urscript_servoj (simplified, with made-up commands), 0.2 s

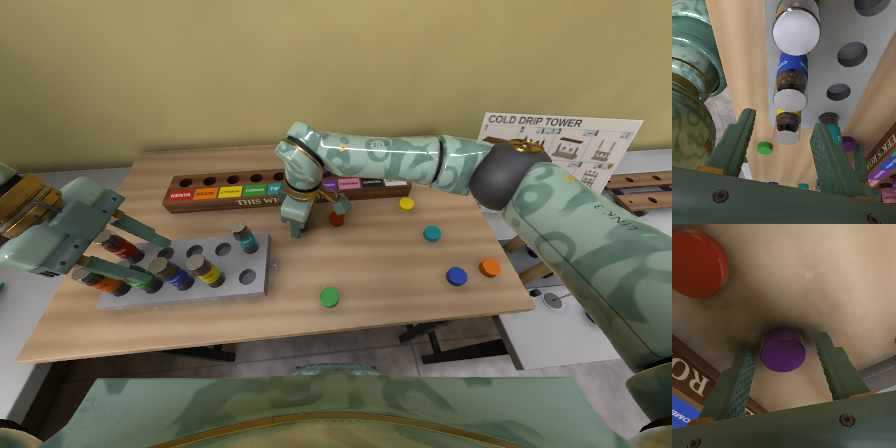R joints 86 4 -89 87 -134 95 159, 459 82 17, 5 17 -98, -97 25 0, 54. L joints 74 94 -60 139 139 -89 -25, 309 283 139, -2 -42 -91, 100 -8 1, 49. Torso joints 279. Base. Head 0 56. Camera 161 0 452, 56 0 -83, 0 -100 0
right: servoj([1.5039, 0.0721, -1.5552, 1.5217, -2.3346, 1.6580, 2.7760])
right: rq_move(130)
left: servoj([1.2970, 1.6414, -1.0548, 2.4229, 2.4335, -1.5539, -0.4431])
left: rq_move(141)
set_torso([0.279])
set_base([0.000, 0.000, 0.0000])
set_head([-0.0025, 0.9774])

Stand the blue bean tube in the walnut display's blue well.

right: servoj([1.5050, 0.0704, -1.5547, 1.5182, -2.3329, 1.6590, 2.7737])
right: rq_move(200)
set_base([0.000, 0.000, 0.0001])
